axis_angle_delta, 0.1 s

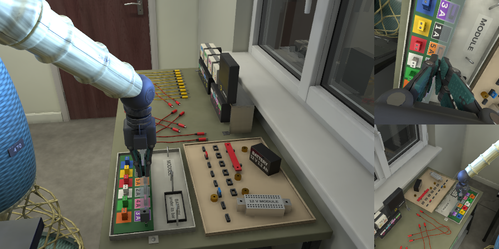R 566 25 84, 0 0 -100, 95 31 0, 7. Base. Camera 804 -603 620, -15 84 -51, 98 18 0

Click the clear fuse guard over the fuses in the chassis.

position: 0.1 0.0 -0.2; rotation: 0.07 0.00 -1.00 0.3; gripper: 0.0
base: 0.0 0.0 0.0
